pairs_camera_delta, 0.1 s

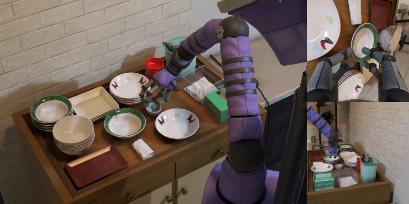R -19 2 1957, -57 77 28, -69 -27 -67, 18, tips 18 -17 146, 18 17 146, -18 17 146, -18 -17 146. Camera 2065, -2 -75 -66

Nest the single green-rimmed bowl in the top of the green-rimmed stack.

position x=-1 y=+4 z=+2 rotation rx=+0.2 ry=+0.0 rz=-0.1 grip=+1 thumb thumb_x=+0 thumb_y=-1 thumb_z=+0 index index_x=+0 index_y=+1 index_z=+0 middle middle_x=+0 middle_y=+1 middle_z=+0 ring ring_x=+0 ring_y=-1 ring_z=+0
